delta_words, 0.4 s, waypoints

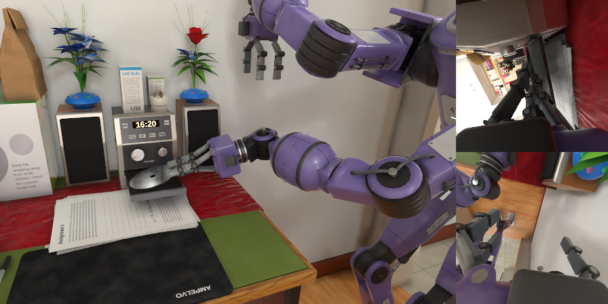R 91 132 958, 0 100 0, -37 0 93, 128. L -126 348 740, -95 26 -19, 25 97 5, 0. Camera 423, 1 37 93, 100 -3 0

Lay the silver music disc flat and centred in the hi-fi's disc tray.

R right 0 open 1 L right 0 tipright 1 open 16
